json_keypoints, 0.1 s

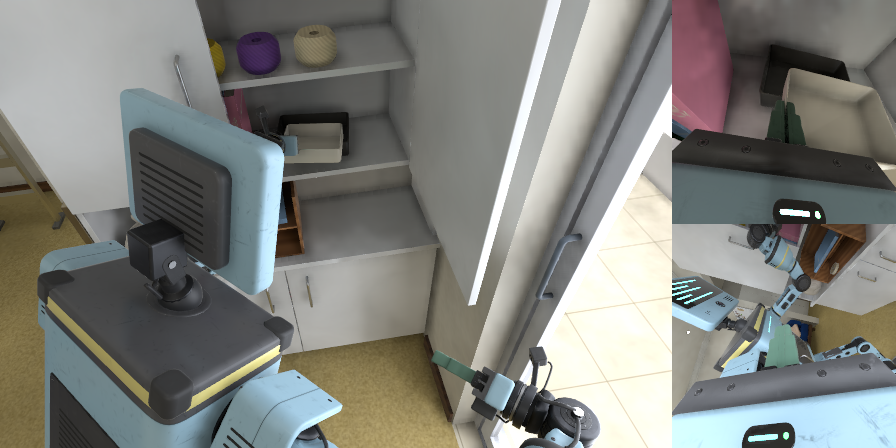R 339 -376 405, 0 100 -5, 47 -5 -88, 0. L 645 261 444, 73 48 -48, 55 -83 0, 2. Camera -34 -489 1108, 54 46 -70, 60 -79 -6
{"right": {"points": [338.5, -495.4, 411.1, 334.2, -375.1, 413.6, 343.5, -376.0, 395.9]}, "left": {"points": [557.1, 203.3, 501.6, 650.7, 252.2, 443.5, 638.5, 270.6, 443.5]}}

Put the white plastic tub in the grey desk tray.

{"right": {"points": [338.4, -495.5, 411.2, 334.1, -375.2, 413.7, 343.5, -376.2, 395.9]}, "left": {"points": [562.7, 206.5, 501.5, 655.4, 257.0, 443.5, 644.0, 273.8, 443.5]}}
